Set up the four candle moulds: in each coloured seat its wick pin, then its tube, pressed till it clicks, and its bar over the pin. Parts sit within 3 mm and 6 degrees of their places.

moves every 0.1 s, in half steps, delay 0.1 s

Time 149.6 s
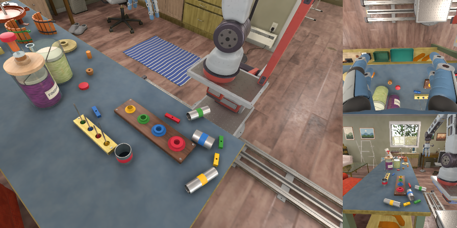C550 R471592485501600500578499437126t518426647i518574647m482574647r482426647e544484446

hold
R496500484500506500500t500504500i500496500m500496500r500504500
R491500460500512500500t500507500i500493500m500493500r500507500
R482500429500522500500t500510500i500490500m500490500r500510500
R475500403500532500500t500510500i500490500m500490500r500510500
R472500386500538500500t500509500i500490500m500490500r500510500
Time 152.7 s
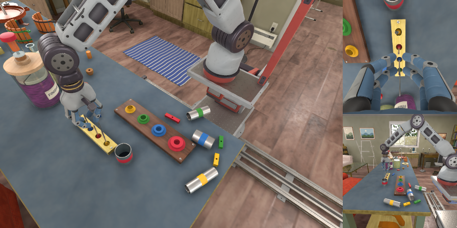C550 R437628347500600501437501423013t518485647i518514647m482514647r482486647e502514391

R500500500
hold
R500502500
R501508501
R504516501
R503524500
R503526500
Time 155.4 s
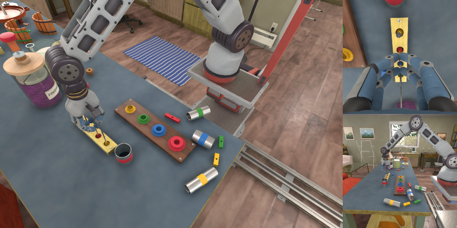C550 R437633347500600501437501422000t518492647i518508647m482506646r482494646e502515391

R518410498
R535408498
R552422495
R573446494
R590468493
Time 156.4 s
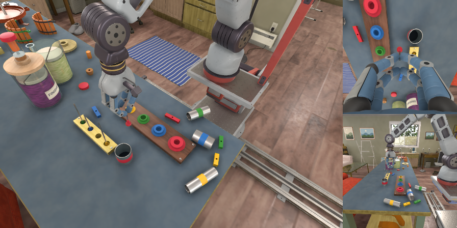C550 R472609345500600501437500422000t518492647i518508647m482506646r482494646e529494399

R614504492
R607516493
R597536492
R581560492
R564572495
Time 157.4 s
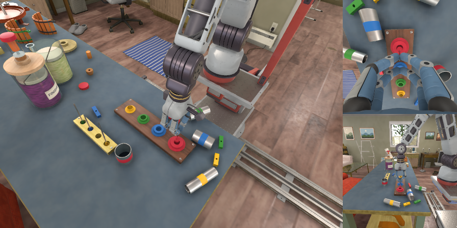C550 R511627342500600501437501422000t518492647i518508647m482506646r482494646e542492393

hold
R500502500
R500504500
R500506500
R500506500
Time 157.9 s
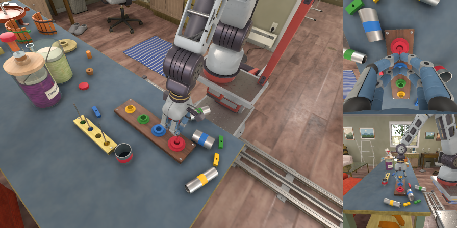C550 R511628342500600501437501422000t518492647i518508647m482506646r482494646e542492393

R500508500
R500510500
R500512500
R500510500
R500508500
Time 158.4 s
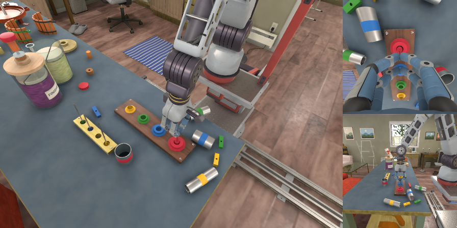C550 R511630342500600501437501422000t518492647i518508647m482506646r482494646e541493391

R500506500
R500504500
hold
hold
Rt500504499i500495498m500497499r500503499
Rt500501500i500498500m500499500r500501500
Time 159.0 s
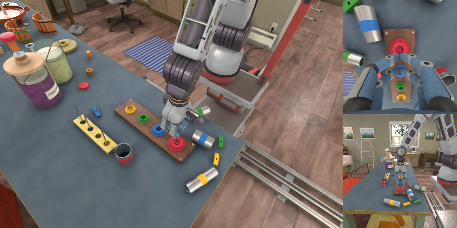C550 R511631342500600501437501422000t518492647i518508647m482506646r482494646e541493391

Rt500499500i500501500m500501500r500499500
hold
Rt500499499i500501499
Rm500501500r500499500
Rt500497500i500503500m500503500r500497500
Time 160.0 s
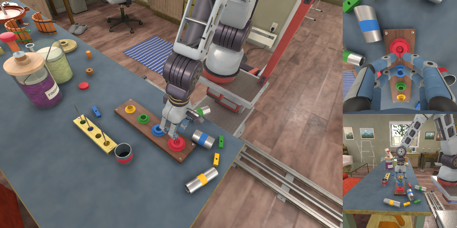C550 R511631342500600501437501422012t518486647i518514647m482514647r482487646e541493391

hold
R500488500
R500474500
R500462500
R496460499t500498500i500502500m500502500r500498500
R479466493500506500500t500495500i500505500m500506500r500494500
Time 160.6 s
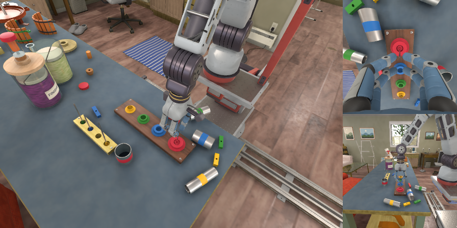C550 R511625342500600501437501422012t518486647i518514647m482514647r482486647e543491395

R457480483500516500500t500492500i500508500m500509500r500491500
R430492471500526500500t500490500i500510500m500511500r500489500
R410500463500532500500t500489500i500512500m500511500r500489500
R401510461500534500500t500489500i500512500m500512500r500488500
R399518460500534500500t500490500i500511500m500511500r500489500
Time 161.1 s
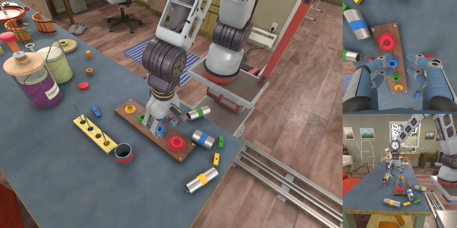C550 R495622335500600501423501437038t518472647i518527647m482527647r482473647e534496390

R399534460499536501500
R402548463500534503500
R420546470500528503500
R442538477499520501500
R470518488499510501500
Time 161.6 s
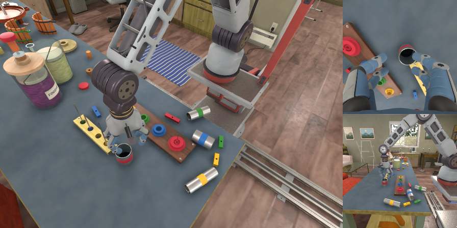C550 R471631326500600501408501462054t518465647i518535647m482536647r482464647e518510380

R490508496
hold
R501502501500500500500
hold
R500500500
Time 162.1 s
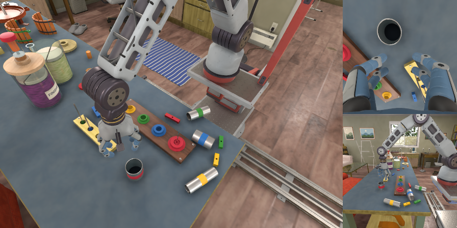C550 R468633325500600501407500464055t518465647i518535647m482536647r482464647e517511379

R506496491
R518490476
R533490457
R547494440
R550502437
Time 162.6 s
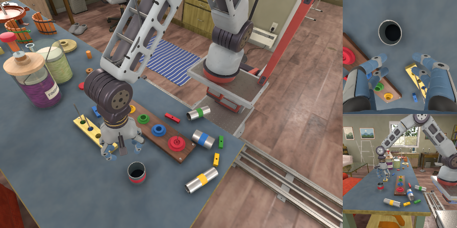C550 R472632320500600501407500464055t518465647i518535647m482536647r482464647e519511377

R542508449
R525510469
R511506486
hold
hold
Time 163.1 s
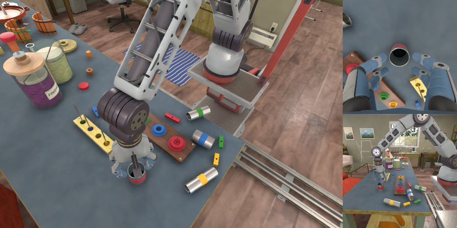C550 R481633309500600501407500464055t518465647i518535647m482536647r482464647e523513371

R501508499
R504518496
R504528496
R504530496
R503530497
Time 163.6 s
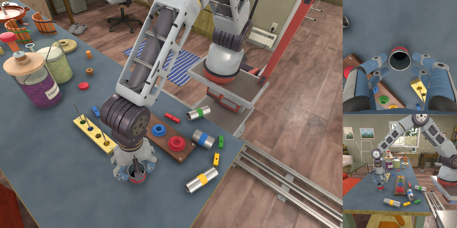C550 R481637308500600501407500464055t518465647i518535647m482536647r482464647e523515369

R501524499
R500516500
R500510500
hold
hold
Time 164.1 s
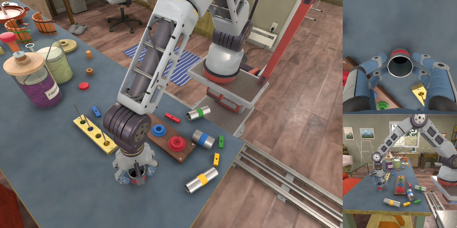C550 R482642308500600501407500464055t518465647i518535647m482536647r482464647e522518367

Rt500502500i500498500m500498500r500502500
Rt500505500i500495500m500495500r500505500
Ri500495500
Rt500505500i500495500m500495500r500505500
Rt500505500i500494500m500495500r500505500
Rt500505500i500494500m500495500r500505500
Rt500505500i500494500m500495500r500505500
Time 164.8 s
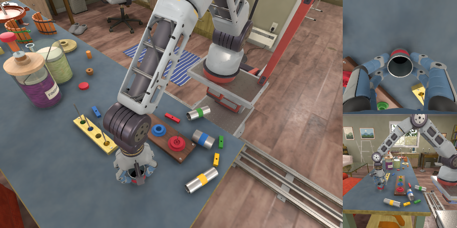C550 R482642308500600501407500464041t518472647i518529647m482529647r482471647e522518367

Rt500505498i500491497m500492498r500508498
Rt500516495i500477492m500477493r500523493
Rt500525490i500464484m500464485r500536485
Rt500527489i500462482m500462483r500538482
hold
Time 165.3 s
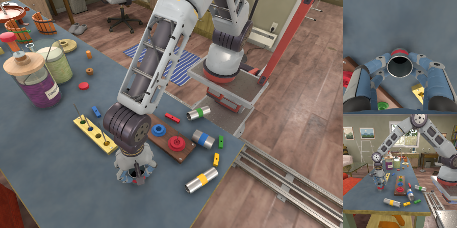C550 R482642308500600501407500464035t519475646i518525646m482526646r482473646e522518367

Rr500537483
Rm500463483
hold
R501496501
R511478511500498500500
R526454525500494500500
R544422541500490500500
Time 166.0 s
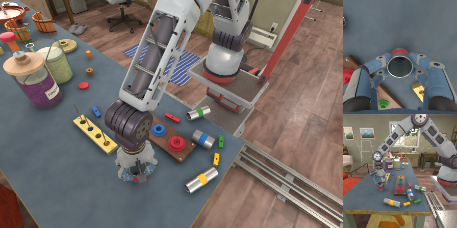C550 R484638311500600501407500462034t519475646i518526646m482526646r482474646e524513370

R556402552500486500500
R561398557500486500500
R561408560500486500500
R561430560500486500500
R561454557501486499500
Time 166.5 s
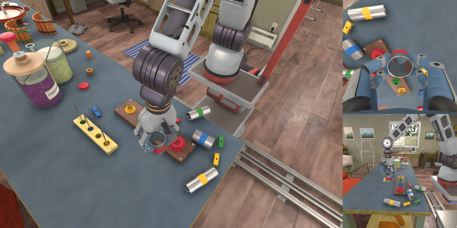C550 R498615324499600500412499452034t519475646i518526646m482526646r482474646e537497386

R561484557503486500500
R560502556501486501500
R550512546500488500500
R534514534501492499500
R519510518501496499500
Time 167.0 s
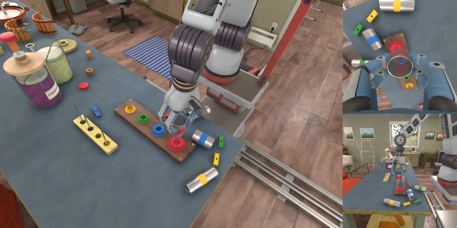C550 R514614339499600500419499442034t519475646i518526646m482526646r482474646e548488400

hold
hold
hold
R500512500
R499526499
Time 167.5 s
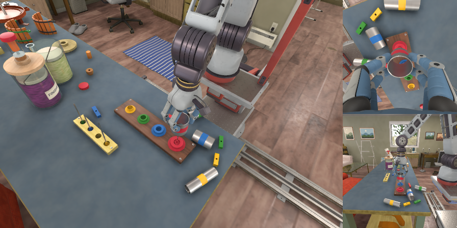C550 R515615339499600500419499441034t519475646i518526646m482526646r482474646e548488400

R499542499
R500552500
R500558500
R500556500
R500546500i501463482m501463482r501536483
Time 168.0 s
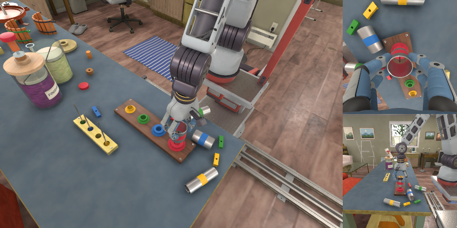C550 R514627339499600500419500441034t519475646i518526646m482526646r482474646e545491393

R500532500
R500516500t499525490i501463483m501463483r501536484
R500506500i501463483m501463483r501537483
Ri501463483m501463483r501537483
Ri501463483m501463483r501537483
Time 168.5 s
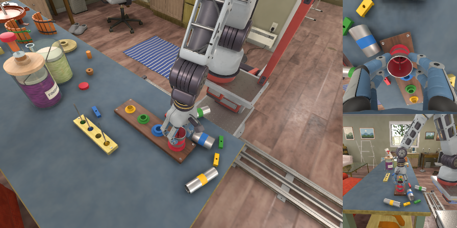C550 R515633339499600500419500441034t519475646i518525646m482526646r482474646e542494388

Ri501463483m501463483r501537483
R500502500i501463483m501463483r501537483
R500508500i501463483m501463483r501537483
R500510500501500499500i501463483m501463483r501537483
R500510500i502463483m502463483r502537483
R500508500i502463483m502463483r502537483
R500510500i502463483m502463483r502537483
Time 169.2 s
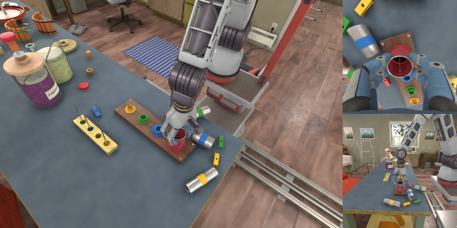C550 R515635339500600501419500441034t519475646i518525646m482526646r482474646e541495387

R500510500i502463483m502463483r502537483
R500510500i502463483m502463483r502537483
R500508500i502463483m502463483r502537483
R500510500i502463483m502463483r502537483
R500514500i502463483m502463483r502537483
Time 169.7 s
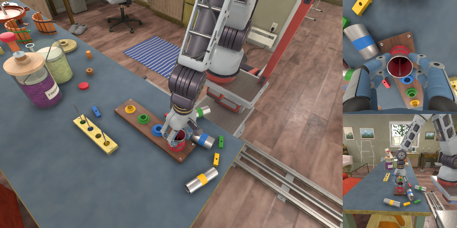C550 R515637339500600501419500441034t519475646i518525646m482526646r482474646e540496386

R500518500i502463483m502463483r502537483
R501520501
R501524501
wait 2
R501512501t499519493i500471489m500472489r500528489
R501502501t500507499i500490498m500490498r500510498
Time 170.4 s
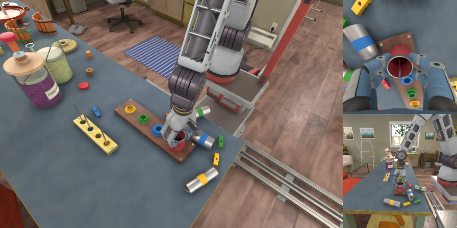C550 R515637339500600501419500441034t519475646i518525646m482526646r482474646e540496385

R501502501t500499500i500499500m500499500r500501500
Ri500500499m500499500r500500501
Ri500500499m500499500r500500499
Rt500499500m500500499r500500499
Rt500497500i500501500m500502500r500498500
R500502500t500493500i500507500m500506500r500494500
Rt499493501i500508501m500507501r500492501
